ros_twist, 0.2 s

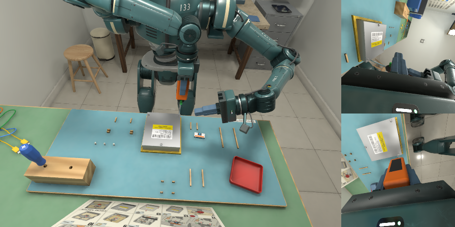R 340 68 236, 1 0 -100, -100 0 -1, 42. L 438 124 214, 1 -94 -33, -1 -33 94, 0. Base. Camera 827 26 662, -64 1 -77, -4 100 4

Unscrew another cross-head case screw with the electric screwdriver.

right_twist: {linear: {x: -0.001, y: 0.004, z: -0.002}, angular: {x: 0.00, y: 0.00, z: 0.00}}
right_gripper: {position: 0.032}
left_twist: {linear: {x: 0.000, y: 0.000, z: 0.000}, angular: {x: 0.00, y: 0.00, z: 0.00}}
left_gripper: {position: 0.000}
cmd_vel: {linear: {x: 0.000, y: 0.000}, angular: {z: 0.00}}
